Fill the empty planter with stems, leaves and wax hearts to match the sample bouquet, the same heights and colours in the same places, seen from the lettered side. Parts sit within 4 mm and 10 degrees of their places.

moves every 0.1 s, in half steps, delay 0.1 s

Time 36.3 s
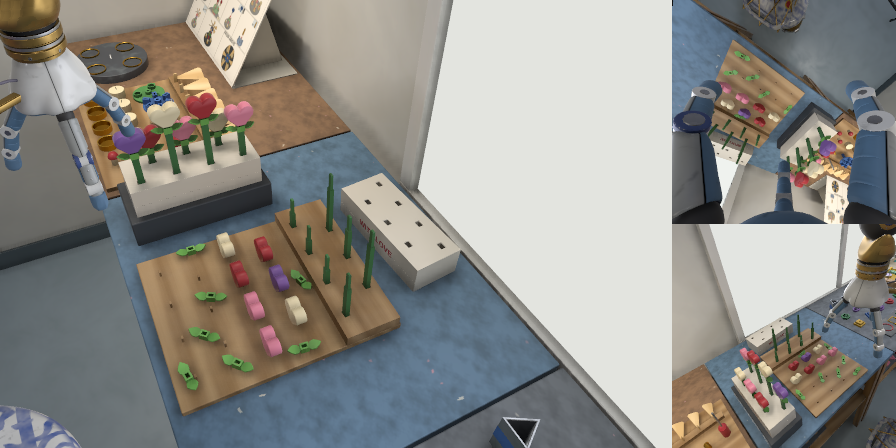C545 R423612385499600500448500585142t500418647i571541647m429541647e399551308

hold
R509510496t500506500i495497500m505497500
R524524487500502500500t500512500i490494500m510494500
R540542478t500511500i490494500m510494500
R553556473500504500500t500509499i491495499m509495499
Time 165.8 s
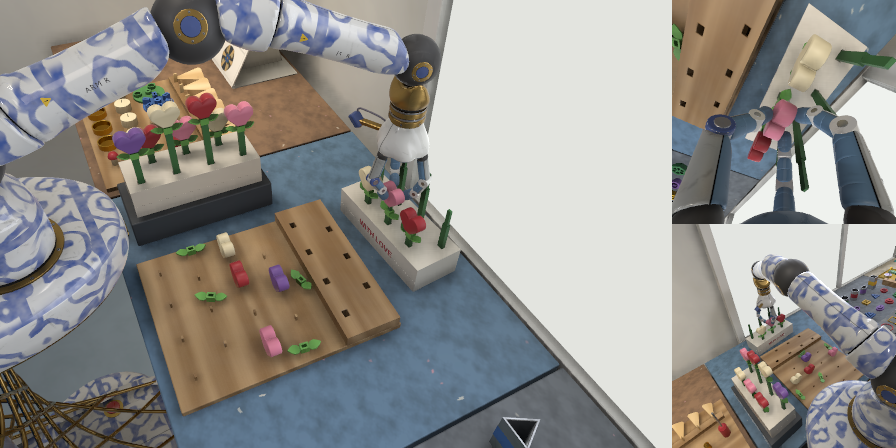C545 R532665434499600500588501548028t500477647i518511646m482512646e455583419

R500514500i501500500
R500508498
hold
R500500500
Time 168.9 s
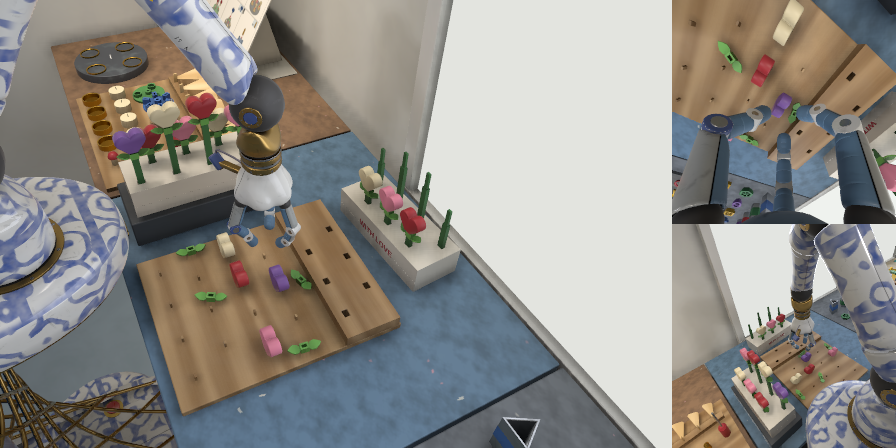C545 R474667406500600500589500546034t500475647i522513647m478513647e423542411

R413548458
R419554461
R435556469
R459552480
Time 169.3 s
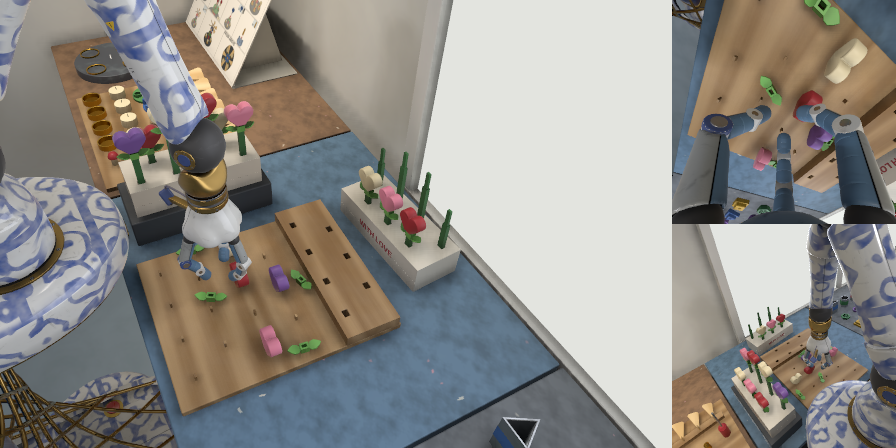C545 R455678397501600500589499547034t500474647i522513647m478513647e423540404

R480538489
R493518496500502500500
hold
hold
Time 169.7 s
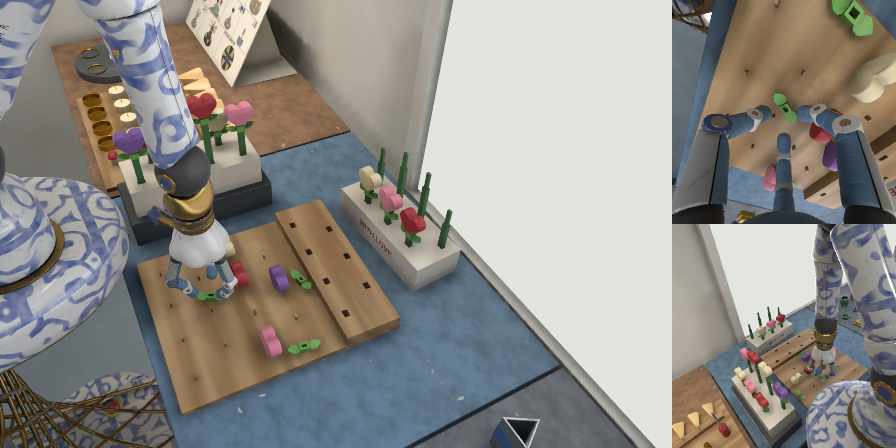C545 R451685395500600500589500546034t500474647i522513647m478513647e431543399

hold
R500506498
R498516498
R498522498
R500526500
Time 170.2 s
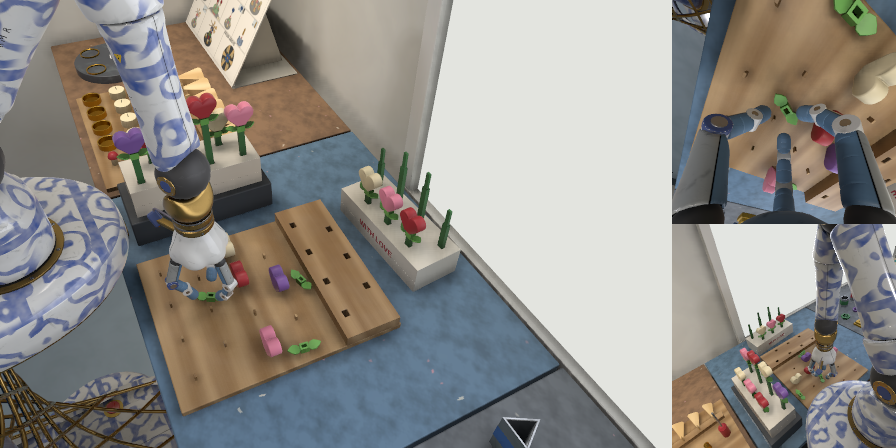C545 R451687394500600500589500546034t500474647i522513647m478513647e433545398

R500524500
R500516500t500503500i498499500m502499500
R500510500t500504499i495497498m505497498
R500506500t500502500i498499500m502499500
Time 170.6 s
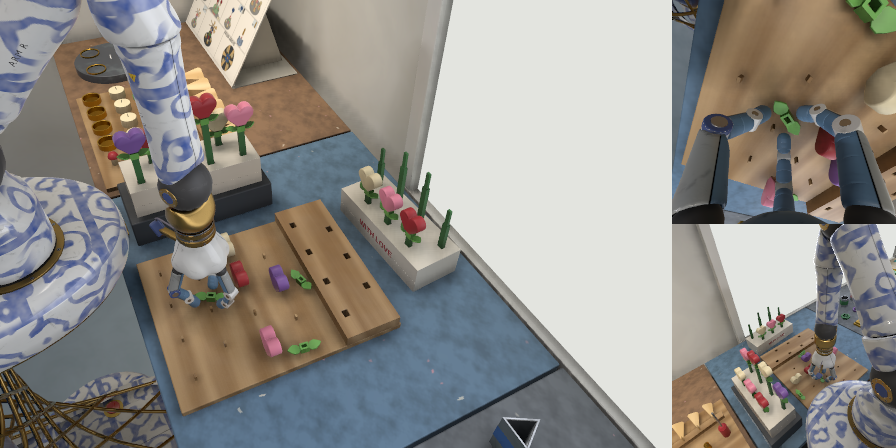C545 R451692394500600500589500546034t500475647i521512647m478513647e439548395

hold
hold
Rt500503500i498499500m502499500
Rt500506500i495497500m505497500
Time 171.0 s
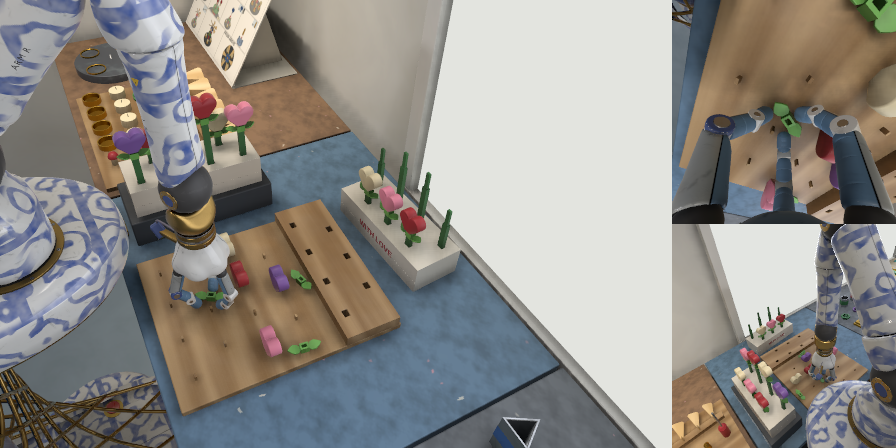C545 R451692394500600500589500546029t500477647i519511647m480511647e439549394

hold
Rt500506500i495497500m505497500
Rt500506500i500500499m505497500
Rt500506499i500500499m506497499
